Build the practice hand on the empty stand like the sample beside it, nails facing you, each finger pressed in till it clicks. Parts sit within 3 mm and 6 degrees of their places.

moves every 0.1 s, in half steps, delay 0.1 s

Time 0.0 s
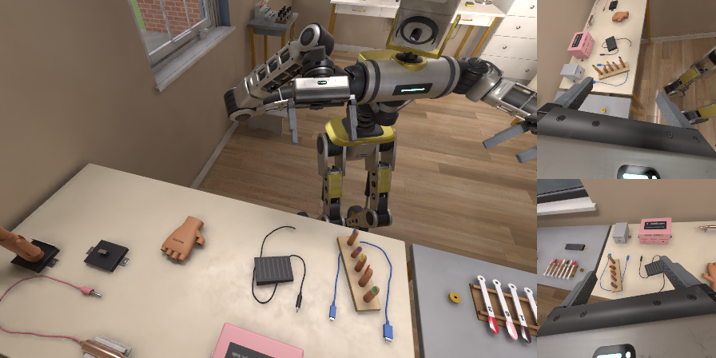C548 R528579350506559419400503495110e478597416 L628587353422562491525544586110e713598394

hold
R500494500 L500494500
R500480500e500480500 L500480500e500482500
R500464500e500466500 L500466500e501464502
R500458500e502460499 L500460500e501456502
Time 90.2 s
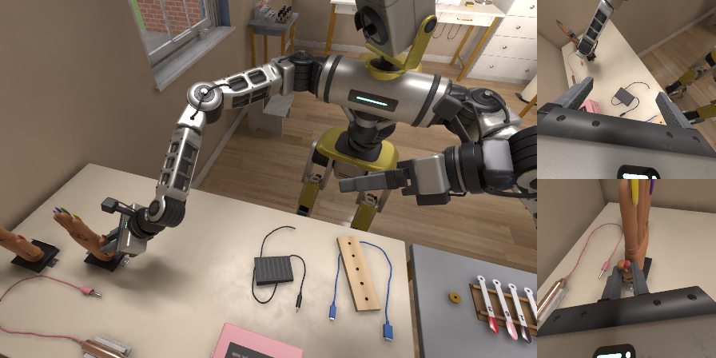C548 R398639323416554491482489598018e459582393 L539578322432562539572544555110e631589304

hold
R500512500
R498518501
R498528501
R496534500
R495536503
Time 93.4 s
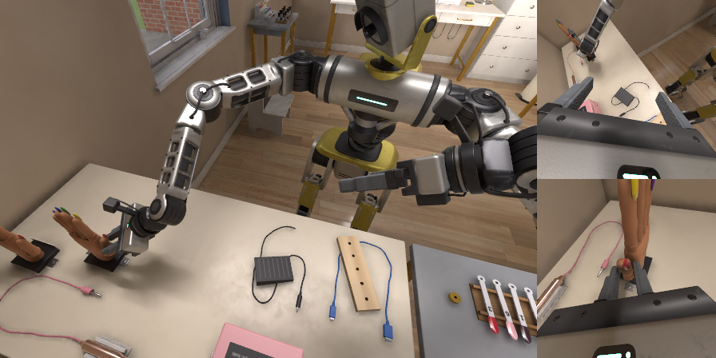C548 R398640323417554489479489597025e458583395 L538578322432563539572544555110e631589304

R506494499
R513490502
R526482505
R539474507
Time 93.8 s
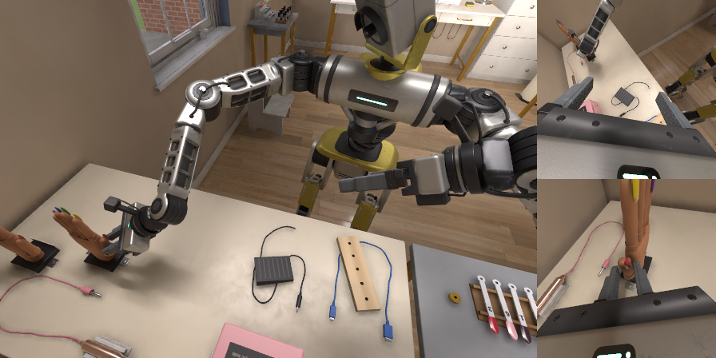C548 R399639323417554489479489597025e458582395 L538578322432563539572544555110e631589304

R551462506e492468514 Le500502500
R555456506e494468513
R554456507e496470512
R546462507
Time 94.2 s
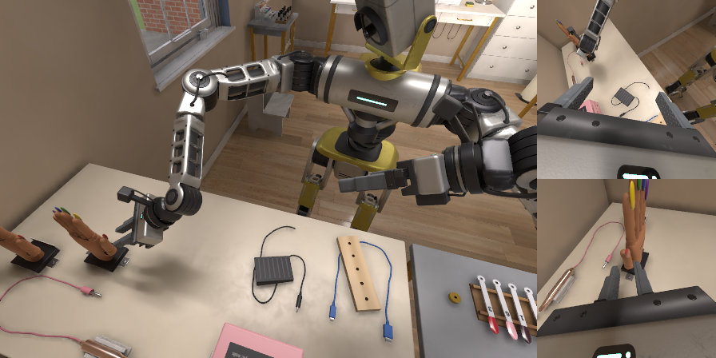C548 R410632325417554488479489597025e456576399 L538578322432562539572544555110e631589304

R528474504
R513488502
hold
hold
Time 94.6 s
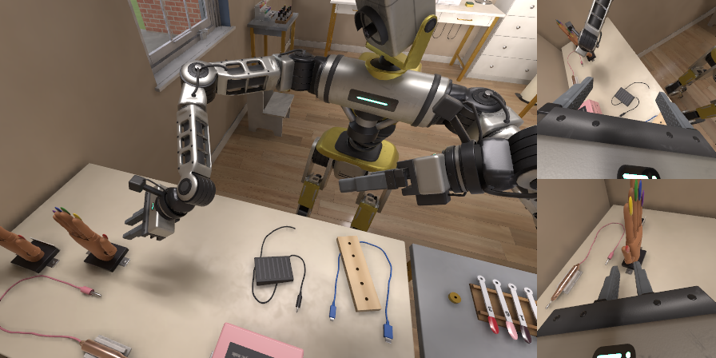C548 R417626326417554488479489597025e455572400 L538578322432562539572544555110e631589304

hold
hold
R500500500
hold
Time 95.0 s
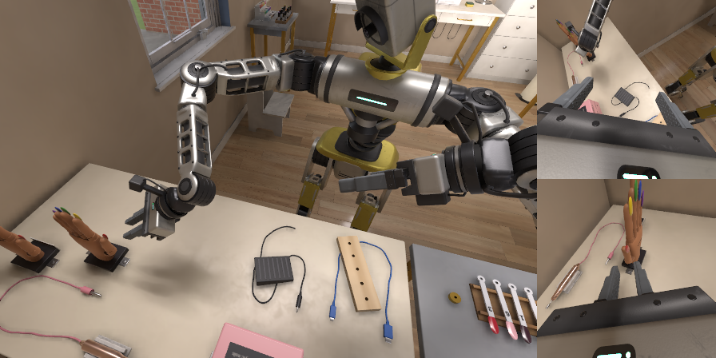C548 R417626326417554489479489597025e455572400 L538578322432563539572544555110e631589304

hold
hold
hold
hold
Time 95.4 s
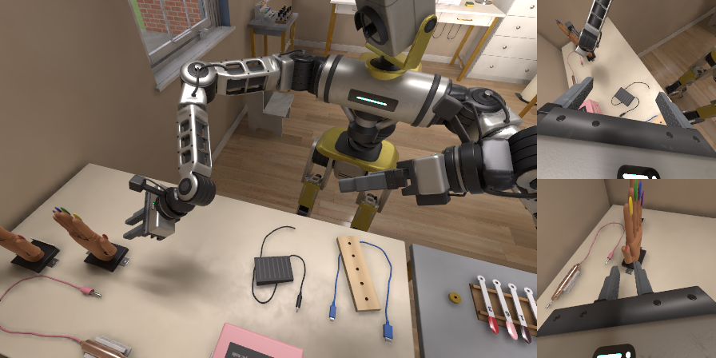C548 R417626326417554489479489597025e455572400 L538578322432563539572544555110e631589304

done
